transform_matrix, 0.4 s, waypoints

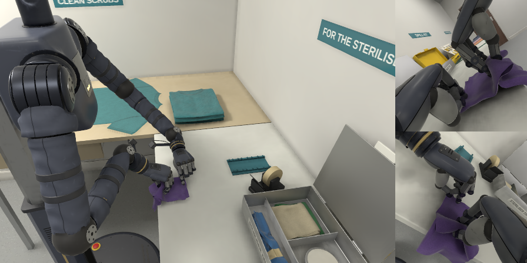R 309 -67 876, 7 -1 -100, 99 -12 7, 1, tips 15 35 126, 22 50 126, 4 51 126, -13 47 122, -28 49 109. L 388 -54 863, 1 -58 -81, -3 81 -58, 0, tips 21 -44 80, 18 -46 124, 6 -44 74, -10 -40 66, -22 -39 60. Base. Camera 236 -794 1611, 23 80 -56, 96 -28 -1
right matrix: 0.117 0.990 0.073 0.309 0.993 -0.117 -0.007 -0.067 0.002 0.074 -0.997 0.876; gripper: 0.001; thumb: 0.015 0.035 0.126; index: 0.022 0.050 0.126; middle: 0.004 0.051 0.126; ring: -0.013 0.047 0.122; little: -0.028 0.049 0.109
left matrix: -0.999 -0.030 0.014 0.388 -0.033 0.811 -0.584 -0.054 0.006 -0.584 -0.812 0.863; gripper: 0.000; thumb: 0.021 -0.044 0.080; index: 0.018 -0.046 0.124; middle: 0.006 -0.044 0.074; ring: -0.010 -0.040 0.066; little: -0.022 -0.039 0.060
base: 0.000 0.000 0.000

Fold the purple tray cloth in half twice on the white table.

right matrix: 0.117 0.990 0.073 0.343 0.993 -0.117 -0.006 -0.072 0.002 0.073 -0.997 0.875; gripper: 0.000; thumb: 0.016 0.050 0.122; index: 0.020 0.043 0.123; middle: 0.004 0.047 0.124; ring: -0.013 0.046 0.122
left matrix: -0.997 -0.062 0.036 0.423 -0.071 0.824 -0.563 -0.059 0.005 -0.564 -0.826 0.862; index: 0.017 -0.049 0.125
